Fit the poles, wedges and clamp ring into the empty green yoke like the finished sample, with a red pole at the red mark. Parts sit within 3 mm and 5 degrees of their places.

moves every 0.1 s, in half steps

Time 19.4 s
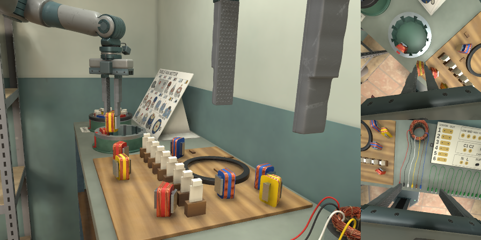C512 R518515323500600500536500407128e521457238 L445548485500600499597500475024e364461503

L441500644
L442502640503494500500
L448504622
L459504595
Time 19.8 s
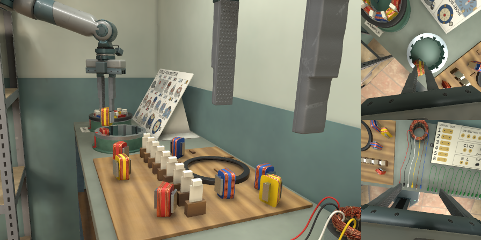C512 R518515323500600500536500407128e521457239 L435550510500600500598500478024e355453502

L474502556
hold
hold
hold
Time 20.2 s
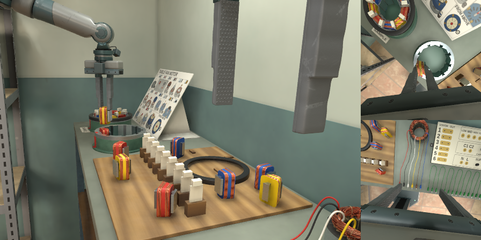C512 R518515323500600500536500407128e521457238 L432551517500600500598500478024e354452501

hold
hold
L498494496498500499500
L498504496
L498518496
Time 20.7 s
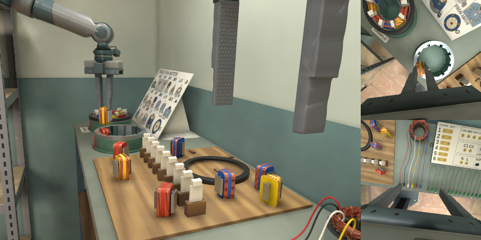C512 R518515323500600500536500407128e521457239 L432551517500600500598500478024e354452501

L499534494
L499540494
L498544496500498500500
L497544498
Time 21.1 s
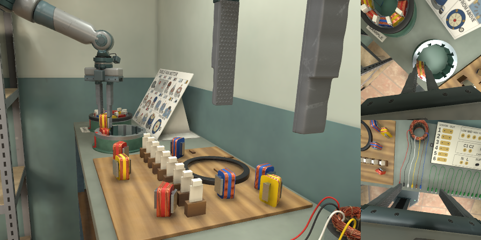C512 R518515323500600500536500407128e521457239 L432558517500600500598500479024e356455502

L497546498
L498544499
L500536497
L498526496
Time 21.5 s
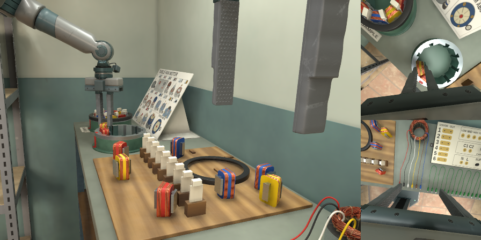C512 R518515323500600500536500407128e521457238 L432566517500600499598499479024e358459502

L498512496
L498502499
hold
hold
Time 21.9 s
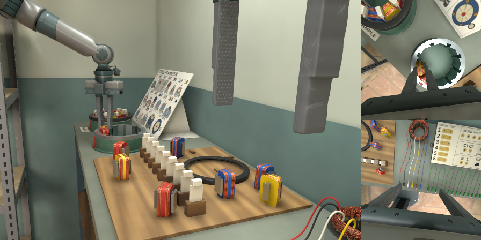C512 R518515323500600500536500407128e521457238 L432568517500600499598500479024e359460502

hold
L498500499500500500513
hold
hold
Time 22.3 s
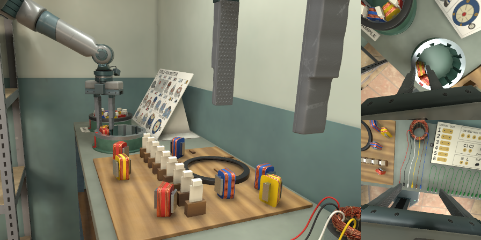C512 R518515323500600500536500407128e521457239 L432569517500600499598500479037e359460502

hold
L500494497
L498476496
L503454492500502500500
L528440474500504500500
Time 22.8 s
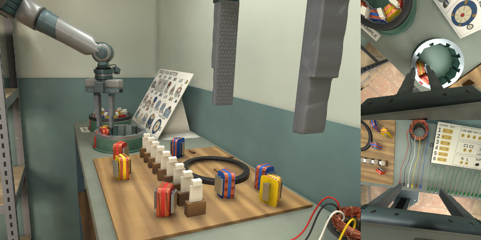C512 R518515323500600500536500407128e521457239 L432566516500600499598500479037e358458502

L558440451500508500507
L590456426500514500500e555532507
L610472413500518500500e582546508
L620486404500520500500e600562504
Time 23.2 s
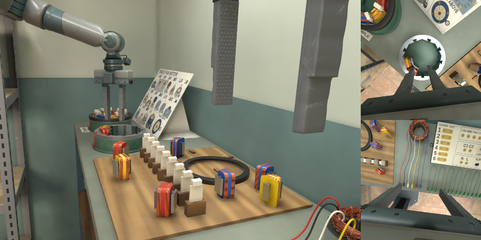C512 R518515323500600500536500407128e521457239 L445558506500600499596500472044e365462503

L623494400500522500500e610568499
L621498399500524500500
L623500400500526500500
L623500400500526500500
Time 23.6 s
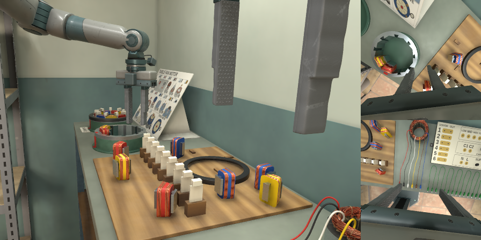C512 R518515323500600500536500407128e521457239 L467557489500600499591500459044e384473502

L623500400501526498500
L622500402501526498500
L620500401501526498500e637538457
L622500402500526500500e638530450
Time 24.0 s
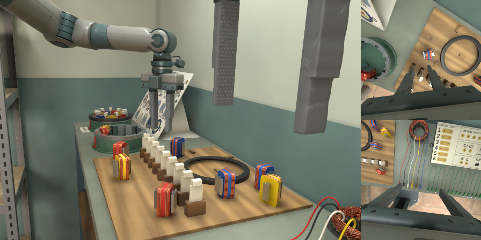C512 R518515323500600500536500407128e521457239 L489558473500600500583500445044e407482496

L623500400500528500500e639526441
L623502400500528500500e637522431
L623500400501526498500
L622500402501526498500
